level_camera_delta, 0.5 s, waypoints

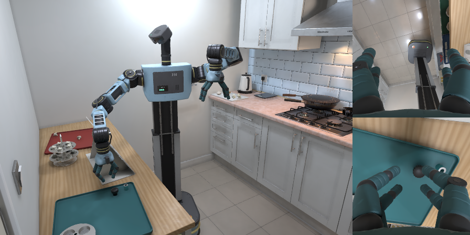R -357 648 1011, 0 100 0, 80 0 60, 34, tips 19 -25 131, 19 25 131, -19 24 131, -19 -24 131. L 185 303 1165, 0 100 0, -98 0 -21, 112, tips 19 66 131, 19 -66 131, -19 -66 131, -19 66 131. Base. Camera 760, -1 33 94, 100 3 0

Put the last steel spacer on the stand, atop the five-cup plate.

R596534525500452500499t500500500i500500500m500500500r500500500 L500499501500500500500
